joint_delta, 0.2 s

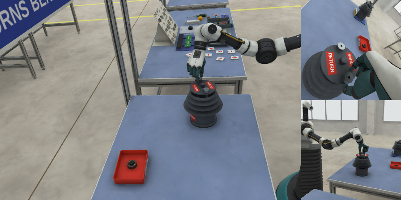R joints 59 34 63 53 -100 -48, 590 -440 226, 0 0 -100, 75 66 0, 23, tips 15 21 125, 15 73 125, 6 44 74, -10 41 66, -22 39 60. Torso joints 348. Base. Camera 1152 620 923, -22 -80 -56, -93 34 -12

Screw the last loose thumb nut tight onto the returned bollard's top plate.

R500499499498501501492t500506500i500495500m500500500r500500499l501500500 B500500500
